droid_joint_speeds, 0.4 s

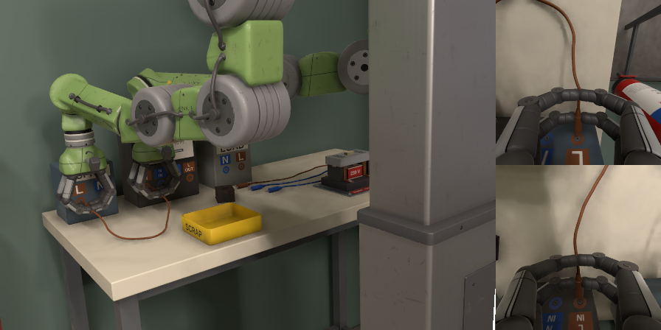R joints -36 39 33 23 142 113 90, 566 147 887, 4 0 -100, 2 100 0, 0, tips 18 -5 129, 18 4 129, -18 11 128, -18 -11 128. L joints 13 4 69 28 136 125 33, 562 307 889, 1 0 -100, 1 100 0, 0, tips 19 5 129, 18 -5 129, -18 -11 129, -18 11 129. Torso joints 716. Base. Camera -495 592 1218, 81 -54 -23, -57 -82 -6

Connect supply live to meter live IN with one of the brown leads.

[0.02, 0.13, -0.13, -0.05, 0.03, -0.06, 0.01, 1.00, 0.000, 0.000, 0.000, 0.000, 0.000, 0.000, 0.000, 0.000, 0.000, 0.000, 0.000, 0.000, -0.01, 0.12, -0.09, -0.04, 0.02, -0.03, 0.03, 1.00, 0.000, 0.000, 0.000, 0.000, 0.000, 0.000, 0.000, 0.000, 0.000, 0.000, 0.000, 0.000, 0.000, 0.000, 0.000, 0.000]
